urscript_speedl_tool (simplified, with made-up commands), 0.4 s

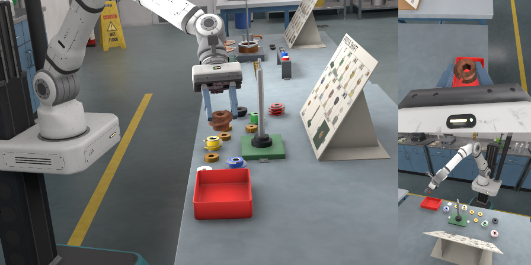R 26 389 1217, 6 72 -70, -100 0 -9, 46. Camera 1383, -2 33 94, 100 7 0

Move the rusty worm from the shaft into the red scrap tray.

speedl(in_tool([-0.127, 0.007, 0.156, -0.01, -0.01, 0.03]), a=5)
rq_move(176)
